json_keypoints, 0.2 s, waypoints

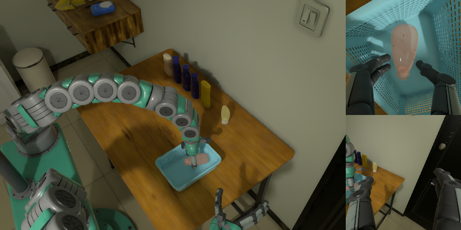R 584 -492 292, 86 50 -7, 50 -82 28, 126, tips 0 -75 146, 12 74 147, -12 74 147. L 606 -141 31, 0 0 -100, -32 -95 0, 54, tips 0 36 146, 12 -35 147, -12 -35 147. Camera 255 -806 1194, 26 61 -75, 88 -47 -7
{"right": {"points": [480.6, -552.1, 300.3, 547.8, -432.2, 271.2, 620.5, -551.9, 312.6], "thumb": [0.0, -74.9, 145.6], "index": [11.5, 73.6, 146.7], "middle": [-11.5, 73.6, 146.7]}, "left": {"points": [606.5, -141.3, 150.6, 594.3, -176.1, 30.7, 618.0, -106.2, 30.6], "thumb": [0.0, 35.9, 145.8], "index": [11.5, -35.0, 146.7], "middle": [-11.5, -35.2, 146.5]}}

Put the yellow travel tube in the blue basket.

{"right": {"points": [480.5, -551.9, 300.3, 547.8, -432.1, 271.2, 620.5, -551.9, 312.6]}, "left": {"points": [606.2, -139.4, 165.6, 595.1, -175.2, 45.8, 618.9, -105.0, 45.5], "thumb": [0.0, 36.2, 145.9], "index": [11.5, -35.3, 146.7], "middle": [-11.5, -35.5, 146.5]}}
